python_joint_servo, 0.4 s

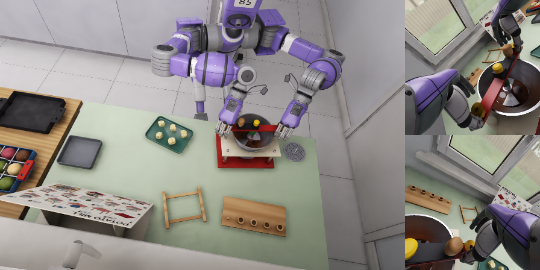R joints 153 30 -98 106 78 -103 109, 551 -112 224, 0 0 -100, 77 -63 0, 55, tips 17 7 125, 21 77 126, 4 77 125, -13 78 122. L joints 131 43 -73 98 85 -74 17, 587 95 224, 0 -1 -100, -77 64 -1, 54, tips 13 -8 124, 21 -77 126, 4 -77 125, -13 -78 122. Torso joints 254. Base. Camera 1048 -372 1034, -51 16 -85, 19 98 7
right.servo_j([2.663, 0.532, -1.714, 1.846, 1.360, -1.793, 1.904])
right.gripper.move(0.055)
right.move_thumb(0.017, 0.007, 0.125)
right.move_index(0.021, 0.077, 0.126)
right.move_middle(0.004, 0.077, 0.125)
right.move_ring(-0.013, 0.078, 0.122)
left.servo_j([2.285, 0.748, -1.268, 1.713, 1.490, -1.284, 0.296])
left.gripper.move(0.054)
left.move_thumb(0.013, -0.008, 0.124)
left.move_index(0.021, -0.077, 0.126)
left.move_middle(0.004, -0.077, 0.125)
left.move_ring(-0.013, -0.078, 0.122)
torso.move(0.254)
base.move(0.000, 0.000, 0.000)

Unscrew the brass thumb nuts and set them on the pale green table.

right.servo_j([2.668, 0.514, -1.695, 1.886, 1.388, -1.827, 1.966])
right.gripper.move(0.031)
right.move_thumb(0.016, 0.027, 0.123)
right.move_index(0.021, 0.068, 0.124)
right.move_middle(0.004, 0.073, 0.124)
right.move_ring(-0.013, 0.074, 0.121)
left.servo_j([2.284, 0.797, -1.255, 1.785, 1.503, -1.294, 0.317])
left.gripper.move(0.041)
left.move_thumb(0.016, -0.018, 0.124)
left.move_index(0.021, -0.070, 0.125)
left.move_middle(0.004, -0.073, 0.125)
left.move_ring(-0.013, -0.073, 0.122)
